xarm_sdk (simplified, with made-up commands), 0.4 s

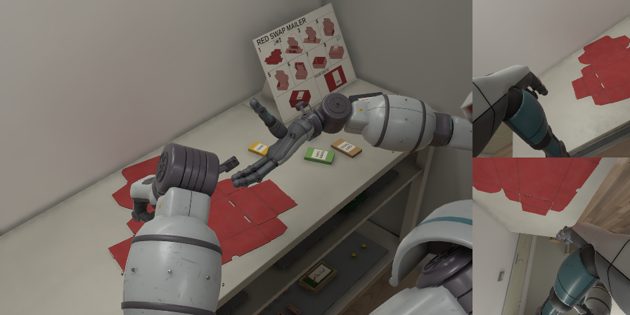R 750 -47 294, 42 80 43, -18 54 -82, 119, tips 22 -31 145, 34 159 137, 6 168 143. L 609 331 336, 0 0 -100, -100 0 0, 85, tips 21 14 152, 22 -129 153, 8 -54 93. Base. Camera -90 835 1154, 56 -57 -60, -71 -70 0
right.set_servo_cartesian([749.7, -47.4, 294.3, -62.1, 21.5, -16.6])
right.set_gripper_position(850)
right.move_thumb(22.4, -30.8, 144.9)
right.move_index(34.2, 159.1, 137.2)
right.move_middle(6.4, 167.7, 143.5)
left.set_servo_cartesian([609.0, 331.2, 336.4, 180.0, 0.1, -90.0])
left.set_gripper_position(608)
left.move_thumb(21.4, 13.9, 151.8)
left.move_index(21.7, -129.3, 152.7)
left.move_middle(8.4, -54.0, 92.8)
base.move(0.0, 0.0, 0.0)

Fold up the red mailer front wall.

right.set_servo_cartesian([814.5, -53.1, 238.2, -38.2, 73.8, -17.3])
right.move_thumb(22.3, -31.6, 144.9)
left.set_servo_cartesian([609.0, 331.2, 336.6, 180.0, 0.0, -90.0])
left.set_gripper_position(610)
left.move_thumb(21.3, 13.5, 151.9)
left.move_index(21.1, -129.3, 152.5)
left.move_middle(8.4, -54.0, 92.6)
base.move(0.0, -0.1, 0.0)
